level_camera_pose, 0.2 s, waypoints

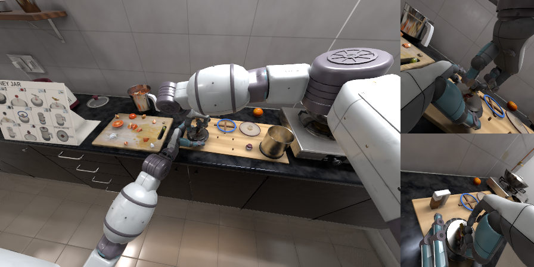R -9 473 469, 0 100 0, 90 0 43, 10, tips 22 36 133, 28 78 135, 9 56 78. L -17 505 460, 86 31 41, 39 13 -91, 118, tips 23 -3 155, 38 -152 142, 7 -131 154. Base. Head 10 47. Camera 547, 0 73 68, 100 0 0
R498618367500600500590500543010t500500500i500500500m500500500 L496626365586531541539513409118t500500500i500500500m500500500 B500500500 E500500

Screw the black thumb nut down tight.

R498619367500600500587501550014t500495500i500504500m500500501 L496627365586530541539513409104t497475500m500524501 E498496
